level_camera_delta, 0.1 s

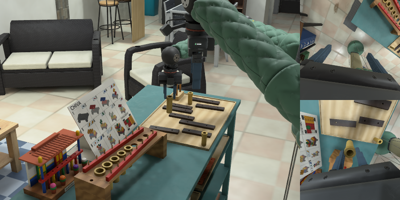R 97 751 1731, 0 100 1, 100 0 -1, 34. L 124 367 981, 0 100 0, 7 0 100, 110. Base. Camera 1003, 0 41 91, 100 0 0

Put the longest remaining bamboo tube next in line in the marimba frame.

R471490455500500500490 L500500500500500500500 B500500500
